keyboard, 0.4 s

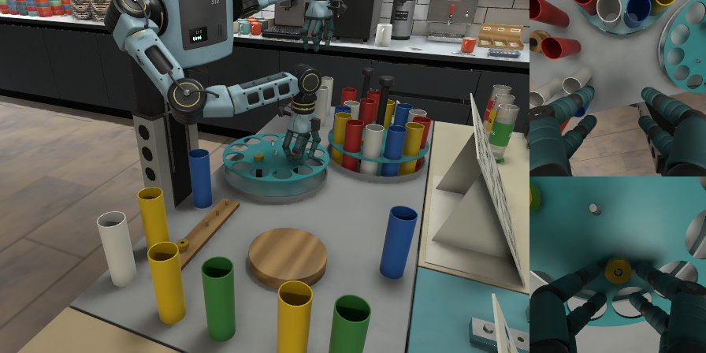R 106 507 1009, 0 100 0, 67 0 75, 37, tips 18 -26 131, 19 27 131, -19 21 130, -19 -21 130. L 170 262 1322, 0 100 0, -61 0 -79, 50, tips 19 33 131, 19 -33 131, -19 -33 131, -19 33 131. Base. Camera 593, 0 50 87, 100 0 0

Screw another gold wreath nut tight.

R> d4 w10 q33 x1 middle 0 2 0 ring 0 -1 0
